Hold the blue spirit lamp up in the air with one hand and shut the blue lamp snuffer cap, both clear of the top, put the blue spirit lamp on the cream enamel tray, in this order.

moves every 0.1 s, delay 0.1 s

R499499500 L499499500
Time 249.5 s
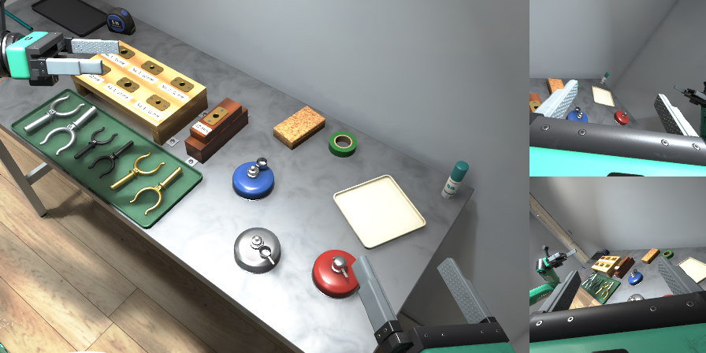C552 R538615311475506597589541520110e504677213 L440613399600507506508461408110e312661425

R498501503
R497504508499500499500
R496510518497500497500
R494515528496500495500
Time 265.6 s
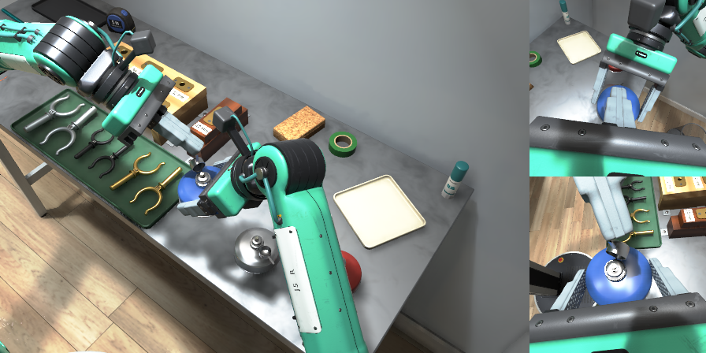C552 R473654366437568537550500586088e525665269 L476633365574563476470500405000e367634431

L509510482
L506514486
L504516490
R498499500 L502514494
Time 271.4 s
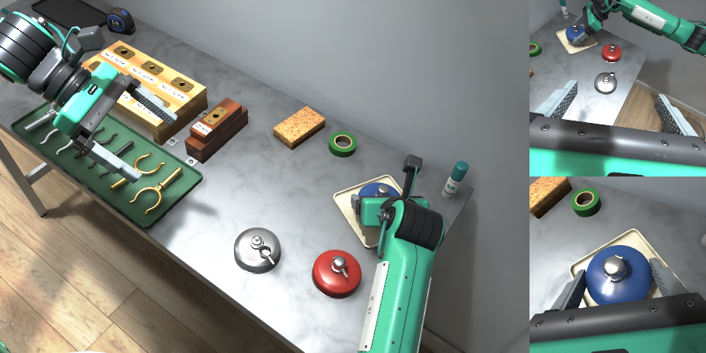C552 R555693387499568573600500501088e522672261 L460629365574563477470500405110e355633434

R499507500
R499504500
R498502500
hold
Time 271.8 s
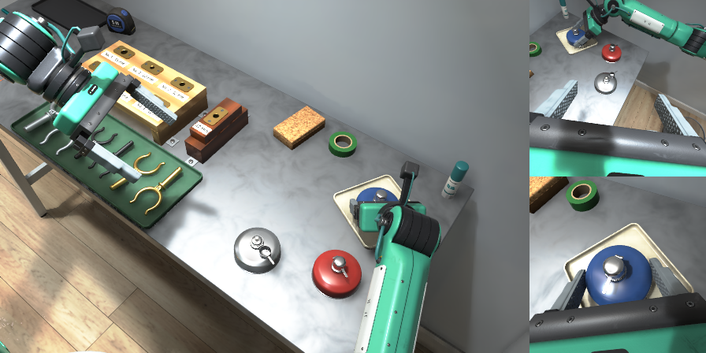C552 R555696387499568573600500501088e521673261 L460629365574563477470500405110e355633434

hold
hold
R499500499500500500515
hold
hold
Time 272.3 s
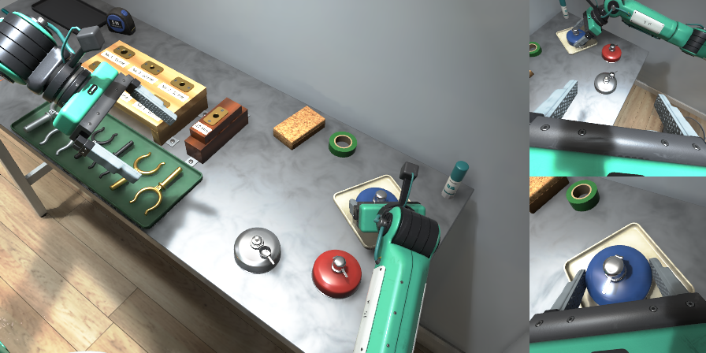C552 R555697387499568574600500501103e521673261 L459629365574562477470500405110e355633434

hold
R499496499
R499492496
R499485492
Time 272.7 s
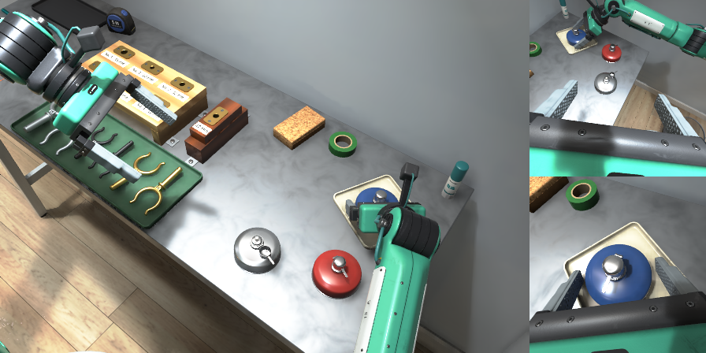C552 R555695387499568574600500501103e521673260 L459629365574562477470500405110e355633434

R499477487
R499470484500500500508
R499465482
R498464482
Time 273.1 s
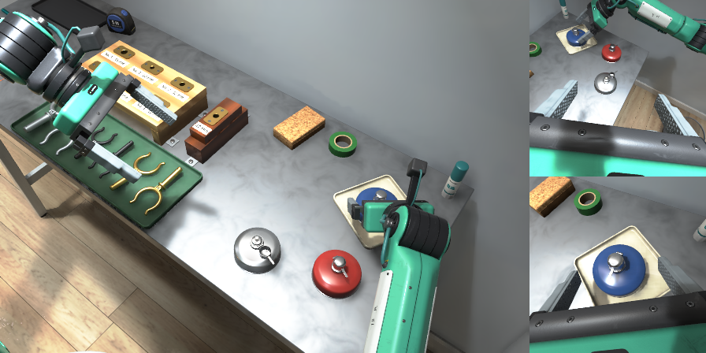C552 R555684380499568574600500501110e524668255 L459629365574562477470500405110e355633434

R498466484
R499473487
R499482491
R498489496
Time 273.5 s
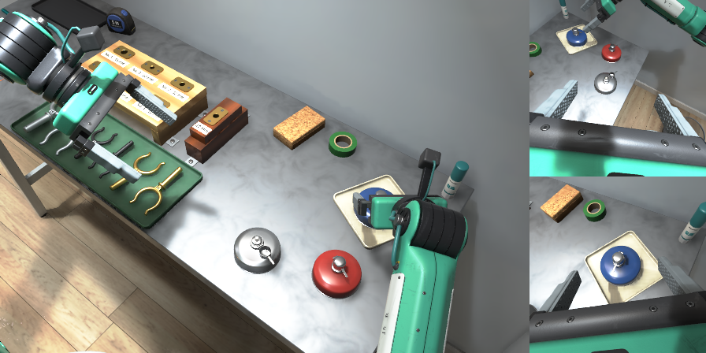C552 R555673375499568574600500501110e526663250 L459629365574562477470500405110e355633434

hold
R499498499
hold
hold
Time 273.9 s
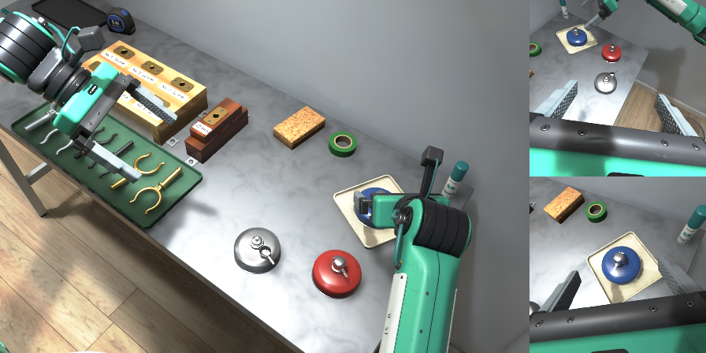C552 R555672374499568574600500501110e526663250 L460629365574563477470500405110e355633434

hold
hold
hold
hold
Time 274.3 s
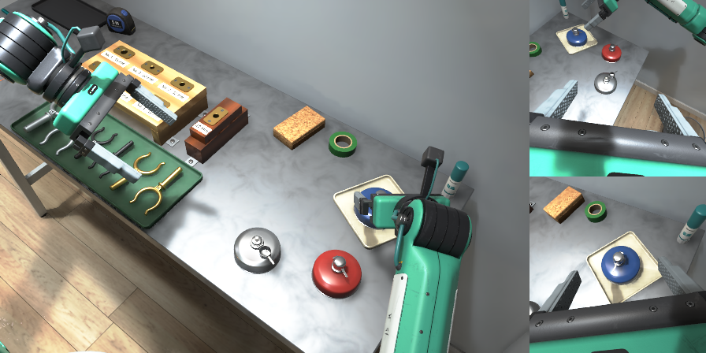C552 R555672374499568574600500501110e526663250 L460629365574563477470500405110e355633434

hold
hold
hold
hold
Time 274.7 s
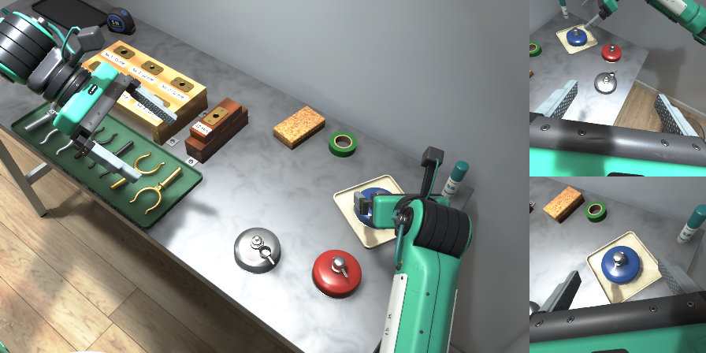C552 R555672374499568574600500501110e526663250 L460629365574563477470500405110e355633434

done
